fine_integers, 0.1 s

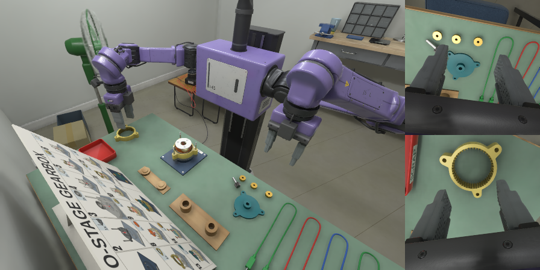R 515 -164 80, 0 1 -100, -85 -52 -1, 59. L 361 355 151, 0 0 -100, 0 100 0, 60. Camera 770 424 501, -59 -49 -64, -66 75 3
51470,-16447,7963,-27316,15361,50,5873,36129,35479,15135,37,31403,32,5970

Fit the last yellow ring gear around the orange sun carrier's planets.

51629,-17209,7657,-27431,15283,-44,5873,36118,35537,15115,36,31409,35,5970
